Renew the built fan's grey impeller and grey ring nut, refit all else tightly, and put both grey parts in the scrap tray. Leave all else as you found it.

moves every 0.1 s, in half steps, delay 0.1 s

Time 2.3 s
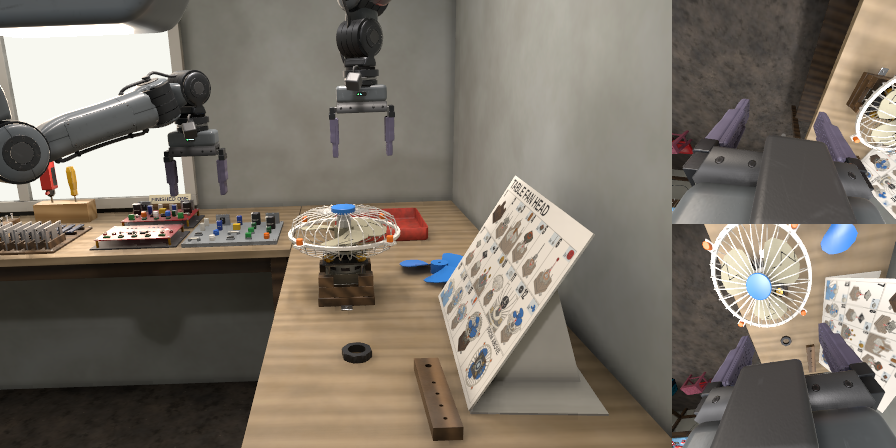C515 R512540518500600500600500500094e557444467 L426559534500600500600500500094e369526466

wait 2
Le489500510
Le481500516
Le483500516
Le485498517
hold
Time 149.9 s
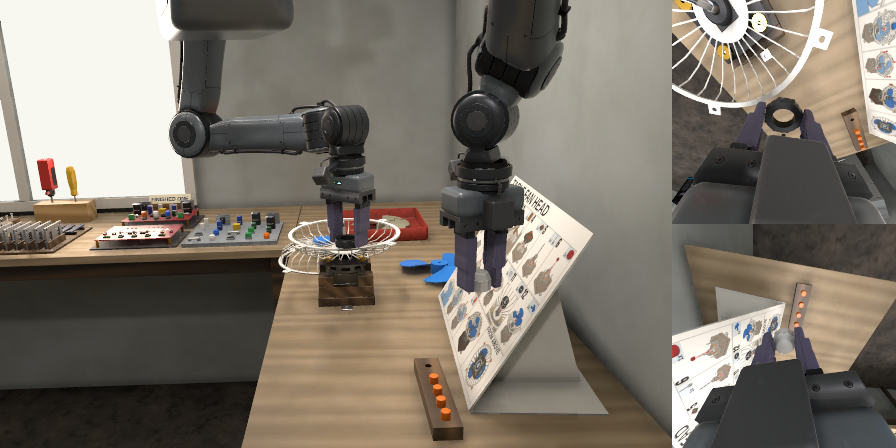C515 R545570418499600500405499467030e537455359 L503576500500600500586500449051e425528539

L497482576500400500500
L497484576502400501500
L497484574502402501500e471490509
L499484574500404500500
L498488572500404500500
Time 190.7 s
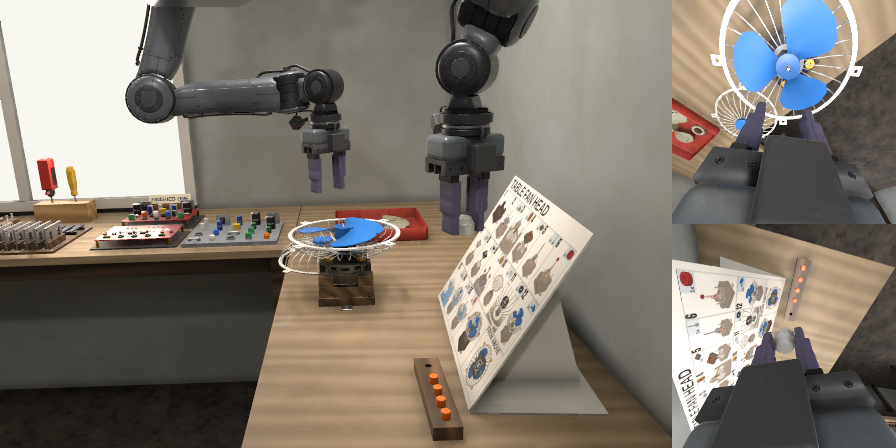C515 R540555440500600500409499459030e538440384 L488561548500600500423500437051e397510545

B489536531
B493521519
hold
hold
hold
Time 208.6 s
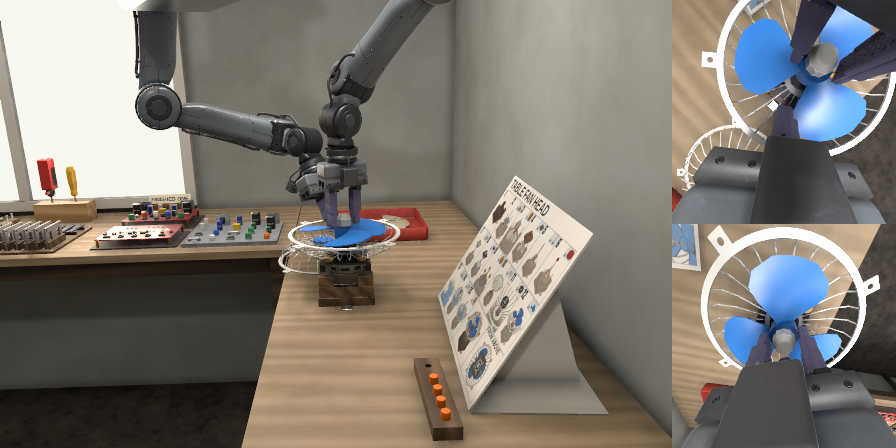C515 R502578532500600500419500441041e544459495 L497586549530587461421500439000e401514560

R500500500500386500460e499496504
R502500501500406500500e501502498
R500500500500432500500
R498500499500464500500
R500500500
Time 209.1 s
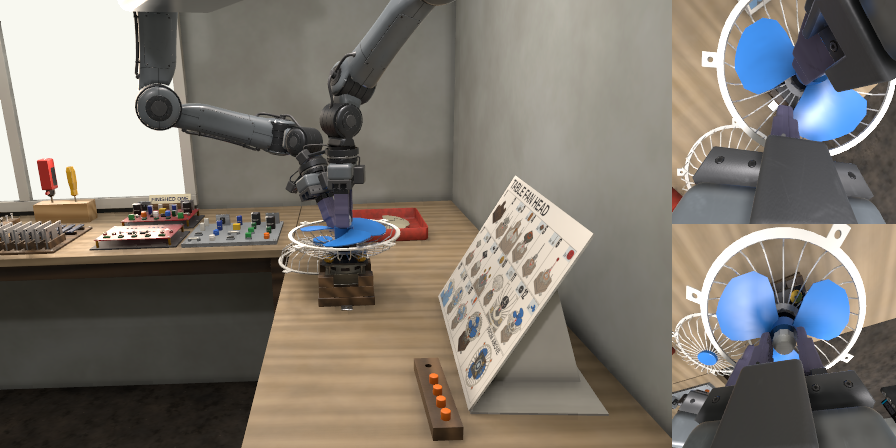C515 R502578532500600500491500400031e544458496 L497586549531587461421500439000e401514560

R500500500
R500500500500500500500
hold
hold
R500500500500550500500
R500500500500600500500
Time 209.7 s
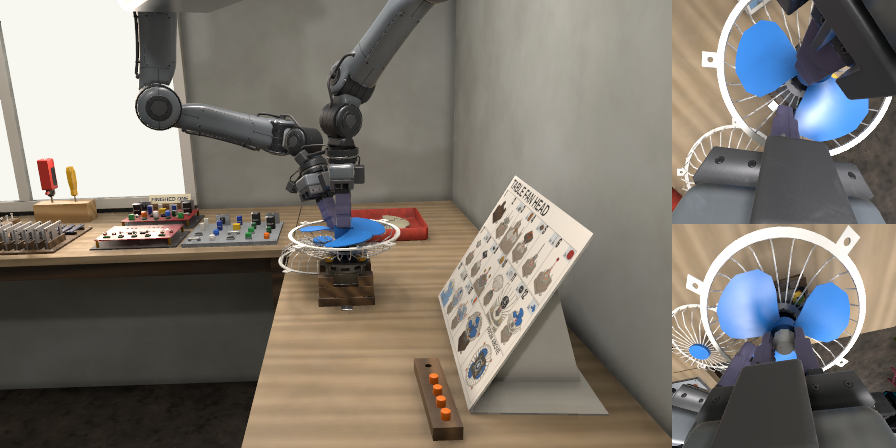C515 R502578532500600500478500402031e544460494 L497586549531587461421500439000e401514560

R500500500500616500500
R500500500500616500500
R500500500500618500500
R500500500500618500500
R502500501500618500500
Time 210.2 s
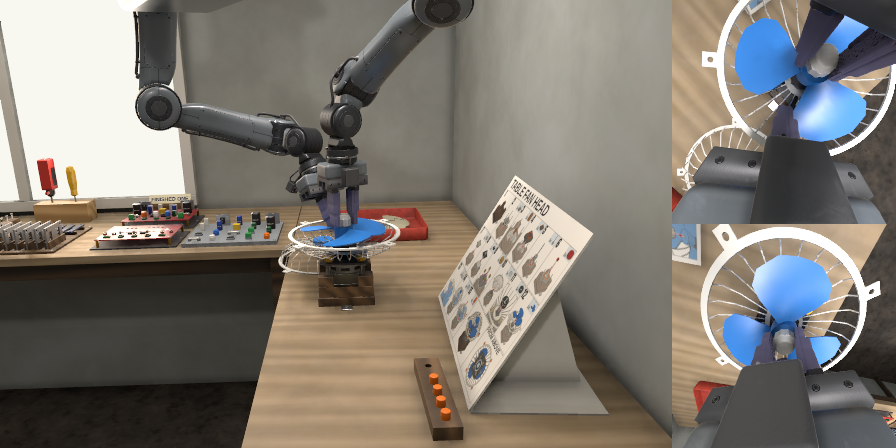C515 R502578532500600500403500476031e544471483 L497586549531587461421500439000e401514560

R502500501500618500500
R500500500501618498500
R500500500501618498500
R502500501500616500500
R502500501500616500500
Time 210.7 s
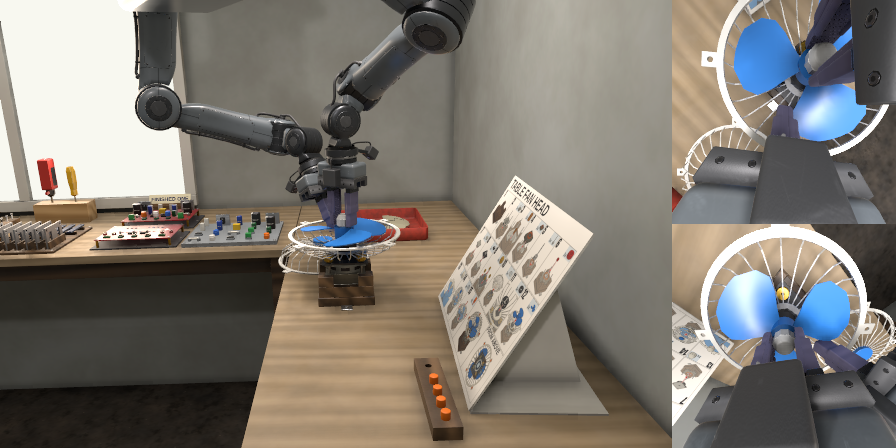C515 R502578532500600500436499577031e540481474 L497586549530587461421500439000e401514560

R502500501498618499500
R502500499498618499500
R502500499500618500500
R501500498499618498500
R501500498498618499500e476524488
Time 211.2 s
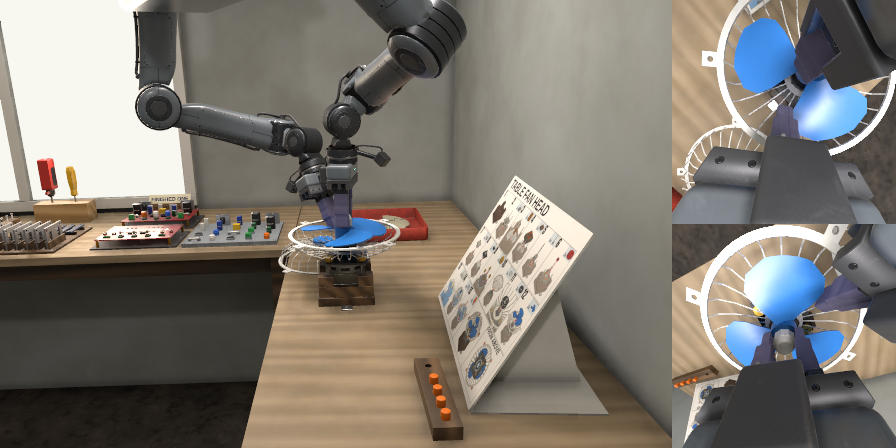C515 R502578532500600500541500591031e534490468 L497586549530587461421500439000e401514560

R501500498498618499500e489508495
R501500498500618500500e501498502
R501500498500616500500e498504499
R501500498500616500500e498504499
R501500498498618499500e501498502
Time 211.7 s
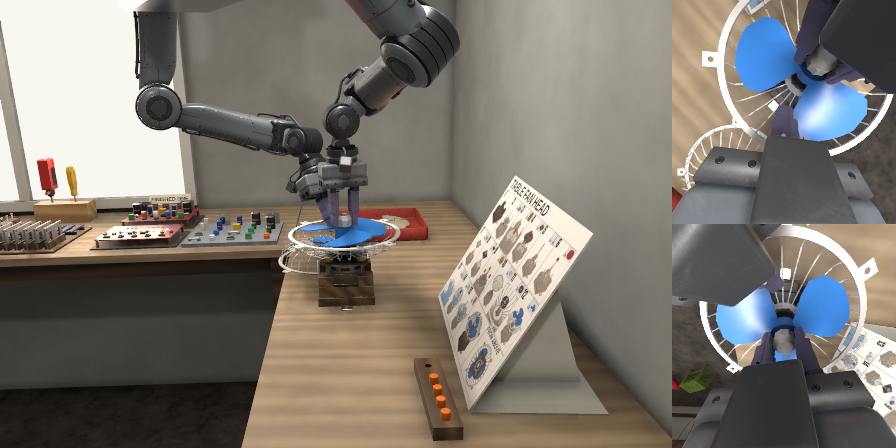C515 R502578532500600501600500504031e532492466 L497586549530587461421500439000e401514560

R501500498499618502500e499498502
R501500498500614500511e499498502
R501500498500594500500
R500500500500568500500
R500500500498538499500
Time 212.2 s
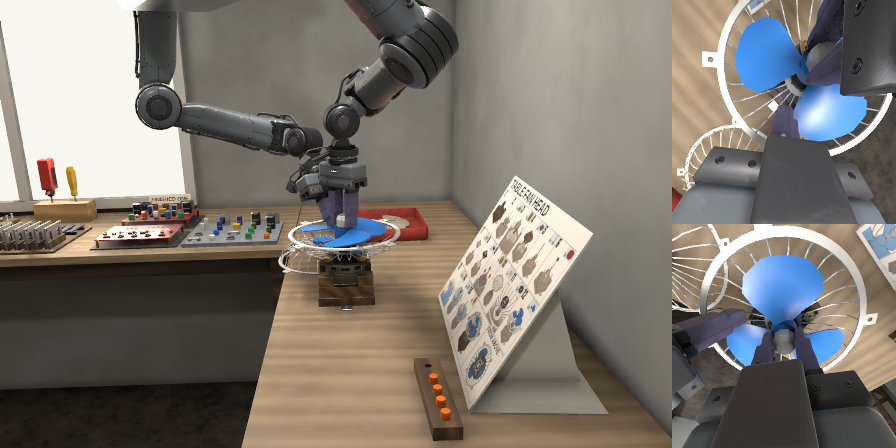C515 R502578532500600500563500422035e531493465 L497586549531587461421500439000e401514560

hold
hold
hold
hold
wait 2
R500500500500450500500e517484507
